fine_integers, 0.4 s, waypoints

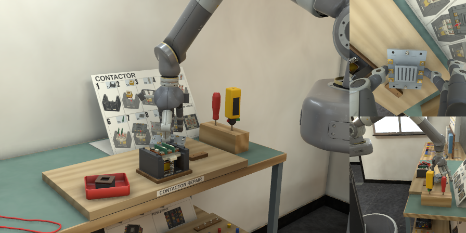R 621 -310 928, 1 0 -100, 31 -95 0, 86, tips 0 -60 176, 30 105 172, 0 49 178, -30 108 170. Base. Camera 102 807 1321, 39 -88 -25, -91 -41 1
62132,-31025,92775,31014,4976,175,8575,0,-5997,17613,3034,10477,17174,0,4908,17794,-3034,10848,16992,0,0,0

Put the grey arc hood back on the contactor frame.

61408,-29164,98281,30830,6259,51,7101,0,-3973,17516,3034,9608,17553,0,2108,17294,-3034,10763,17085,35,-1,4
